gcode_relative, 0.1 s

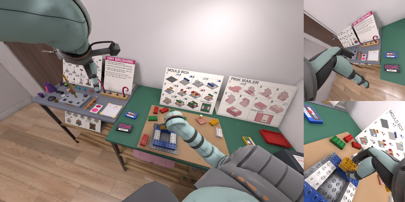R 366 -328 75, 0 1 -100, 78 -63 0, 27, tips 13 19 104, 18 59 105, 4 59 105. L 475 -43 398, 0 0 -100, -100 0 0, 81, tips 13 10 103, 18 -89 104, 3 -90 105. Base. Camera 122 -47 595, 61 -41 -67, -52 -85 5

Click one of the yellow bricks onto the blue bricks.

T1 G91 G1 X-1.7 Y-1.5 Z-1.0 A-0.1 B0.0 C-1.4 S12.6
